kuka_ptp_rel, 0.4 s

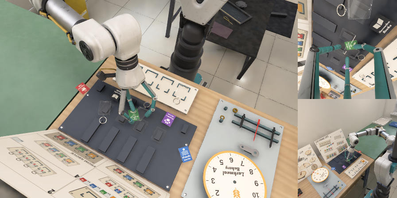R joints 88 39 -85 113 -102 75 75, 492 4 24, 18 25 -95, -98 2 -18, 49, tips 0 -31 199, 26 15 200, -27 16 199. Torso joints 260. Camera 739 167 644, -45 -23 -87, -51 86 4

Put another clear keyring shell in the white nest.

GRIP(38.7)
SET_thumb({thumb_x 0.0, thumb_y 5.0, thumb_z 0.0})
SET_index({index_x -3.8, index_y -3.0, index_z 0.0})
SET_middle({middle_x 3.8, middle_y -3.0, middle_z 0.0})
